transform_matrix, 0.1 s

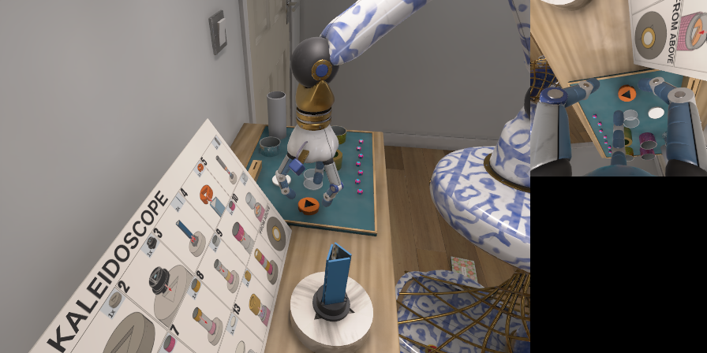R 401 345 931, -2 0 -100, 95 -30 -2, 63, tips 0 -39 147, 34 20 146, -34 20 147. Base. Camera 158 806 1364, 49 -63 -61, -81 -58 -5
matrix: 0.301 0.953 -0.016 0.401 0.954 -0.301 0.004 0.345 -0.001 -0.016 -1.000 0.931; gripper: 0.063; thumb: 0.000 -0.039 0.147; index: 0.034 0.020 0.146; middle: -0.034 0.020 0.147
base: 0.000 0.000 0.000

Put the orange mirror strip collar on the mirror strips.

matrix: 0.415 0.910 -0.004 0.424 0.910 -0.415 0.007 0.310 0.005 -0.006 -1.000 0.900; index: 0.034 0.019 0.146; middle: -0.033 0.019 0.147
